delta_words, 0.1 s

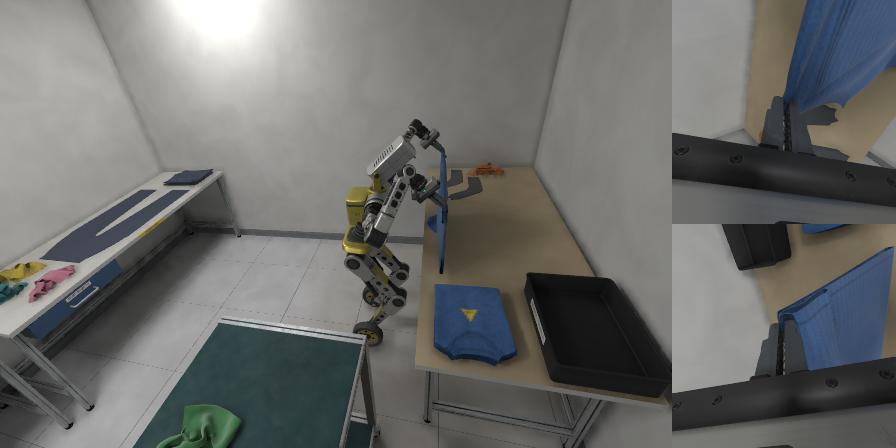R 363 696 1155, 69 70 -18, -67 72 18, 4. L 527 695 1761, 69 70 -19, -67 72 18, 4. Base. Camera 1913, -7 54 84, 99 13 0

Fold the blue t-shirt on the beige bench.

R right 22 down 23 near 6 tipleft 3 close 1 L right 22 down 23 near 7 tipaway 1 tipleft 3 open 2 B500500500
